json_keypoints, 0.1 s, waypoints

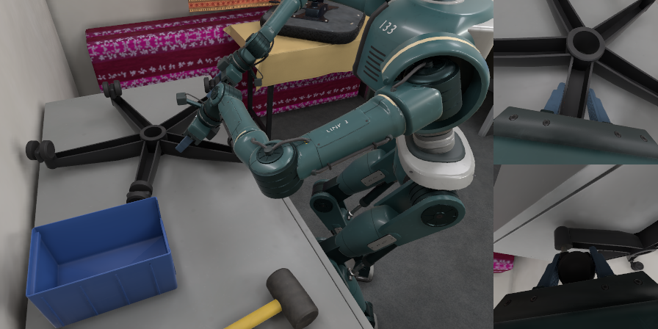R 578 -131 858, 69 16 -71, -24 97 -2, 51. L 590 112 827, 63 -4 -78, -6 -100 0, 40. Base. Camera 259 849 1436, 15 -74 -66, -98 -20 0
{"right": {"points": [495.5, -150.8, 942.7, 587.0, -166.0, 858.6, 569.6, -96.9, 857.3]}, "left": {"points": [514.6, 116.3, 920.2, 588.0, 81.4, 826.9, 591.8, 141.7, 826.9]}, "base": [0.0, 0.0, 0.000]}

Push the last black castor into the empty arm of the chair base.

{"right": {"points": [496.6, -150.5, 934.6, 589.4, -171.6, 850.4, 569.0, -90.9, 848.9]}, "left": {"points": [517.0, 117.6, 912.3, 588.2, 88.8, 816.6, 590.8, 139.8, 816.8]}, "base": [-0.6, 0.3, 0.000]}
